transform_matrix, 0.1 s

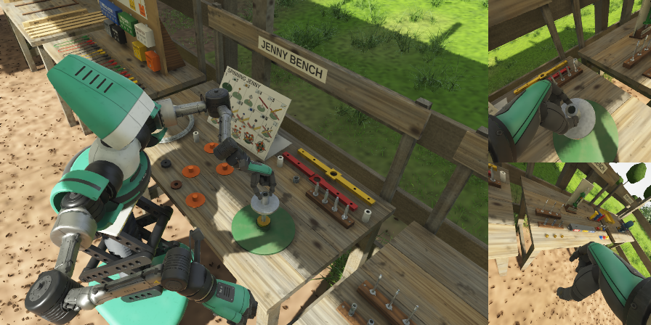R 557 -442 283, 0 0 -100, 100 9 0, 42, tips 15 7 125, 15 86 125, 6 43 74, -10 41 65, -21 39 59. L 569 26 186, 22 -29 -93, -84 -55 -2, 13, tips 15 -27 124, 15 -64 125, 7 -45 63, -10 -43 56, -22 -42 51. Base. Camera 644 -799 1081, -13 73 -67, 98 18 0
right matrix: -0.093 0.996 0.004 0.557 0.996 0.093 -0.004 -0.442 -0.004 0.003 -1.000 0.283; gripper: 0.042; thumb: 0.015 0.007 0.125; index: 0.015 0.086 0.125; middle: 0.006 0.043 0.074; ring: -0.010 0.041 0.065; little: -0.021 0.039 0.059
left matrix: 0.505 -0.836 0.215 0.569 -0.786 -0.549 -0.285 0.026 0.356 -0.025 -0.934 0.186; gripper: 0.013; thumb: 0.015 -0.027 0.124; index: 0.015 -0.064 0.125; middle: 0.007 -0.045 0.063; ring: -0.010 -0.043 0.056; little: -0.022 -0.042 0.051
base: 0.000 0.000 0.000

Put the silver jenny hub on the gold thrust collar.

right matrix: -0.093 0.996 0.004 0.556 0.996 0.093 -0.004 -0.442 -0.004 0.004 -1.000 0.284
left matrix: 0.506 -0.836 0.215 0.568 -0.786 -0.549 -0.286 0.027 0.357 -0.025 -0.934 0.167; gripper: 0.000; thumb: 0.018 -0.047 0.118; index: 0.018 -0.045 0.118; ring: -0.010 -0.043 0.055
